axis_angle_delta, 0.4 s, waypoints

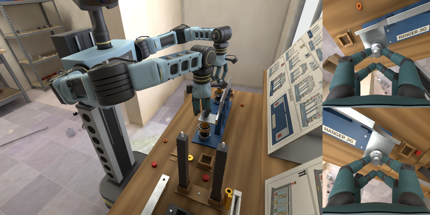R 480 -16 147, 1 0 -100, 44 -90 0, 19, tips 19 -17 131, 19 18 130, -19 6 127, -19 -6 127. L 484 300 149, 0 0 -100, -34 -94 0, 18, tips 18 19 131, 19 -16 130, -19 -6 127, -19 6 127. Base. Camera 616 -557 543, -42 73 -55, 89 44 -10

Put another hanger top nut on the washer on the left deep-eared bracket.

right position: 0.0 1.8 -0.2; rotation: 0.00 0.01 -1.00 56.5; gripper: 0.4; thumb: 0.0 1.0 -0.3; index: 0.0 -1.6 -0.6; middle: 0.0 -0.5 -0.2; ring: 0.0 0.5 -0.2
left position: 1.4 1.2 -0.2; rotation: 0.00 0.00 -1.00 56.6; gripper: 0.3; thumb: 0.0 -1.3 -0.4; index: -0.1 2.2 -1.0; middle: 0.0 0.9 -0.5; ring: 0.0 -0.8 -0.4
base: 0.0 0.1 0.0
